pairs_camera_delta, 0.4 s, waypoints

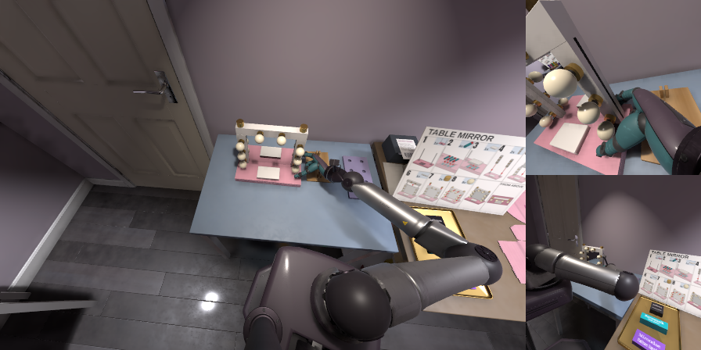R 152 -41 840, -86 18 48, 12 -84 53, 92, tips 15 -6 124, 24 100 126, 7 101 125, -10 40 64, -21 39 59. Base. Camera 745, 0 -53 -85

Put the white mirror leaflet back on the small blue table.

position x=+66 y=-8 z=-48 rotation rx=+17.5 ry=+5.3 rz=+13.5 grip=+1 thumb thumb_x=+0 thumb_y=-1 thumb_z=+0 index index_x=+0 index_y=+0 index_z=+0 middle middle_x=+0 middle_y=+0 middle_z=+0 ring ring_x=+0 ring_y=+0 ring_z=+1 little little_x=+0 little_y=+0 little_z=+1 | base forward=+0 left=+0 turn_left=+0.0
